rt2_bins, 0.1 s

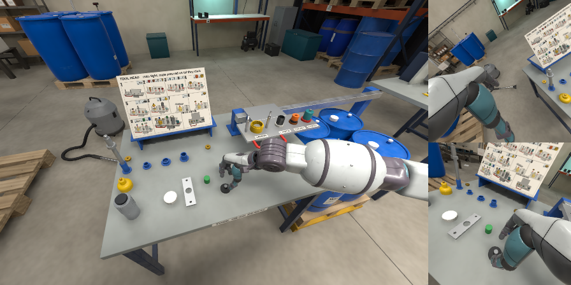R 569 -163 71, -12 27 -95, 97 25 -5, 29, tips 21 24 153, 22 92 155, 9 54 93. L 635 544 434, 1 0 -100, -100 -1 -1, 119, tips 21 14 152, 30 -130 154, 6 -130 154. Base. Head -14 44. Camera 218 -20 647, 70 -18 -69, -24 -97 0

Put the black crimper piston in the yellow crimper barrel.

0 128 127 128 117 125 120 192 128 128 128 128 128 128 128 128 128 128 128 128 128 128 128 0 128 128 128 128 128 128 128 128 128 128 128 128 128 128
